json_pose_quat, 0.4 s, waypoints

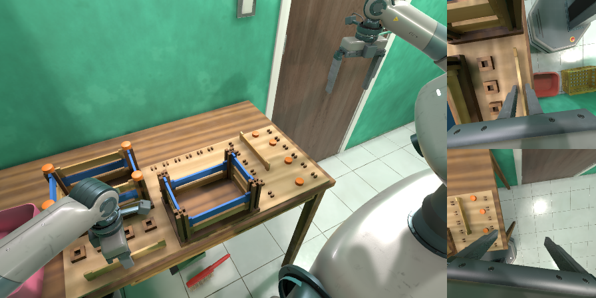R 506 -498 265, 0 0 -100, -37 -93 0, 128. L 450 350 35, 0 0 -100, -100 9 0, 22. Camera 61 303 713, 62 -40 -68, -54 -84 1
{"right": {"position": [0.506, -0.498, 0.265], "rotation": [0.000, -0.982, 0.186, 0.001], "gripper": 0.128}, "left": {"position": [0.450, 0.350, 0.035], "rotation": [0.002, 0.675, -0.738, 0.000], "gripper": 0.022}}

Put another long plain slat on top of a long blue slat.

{"right": {"position": [0.507, -0.499, 0.264], "rotation": [-0.001, -0.982, 0.191, -0.001]}, "left": {"position": [0.450, 0.350, 0.034], "rotation": [-0.001, 0.676, -0.737, -0.001], "gripper": 0.000}}
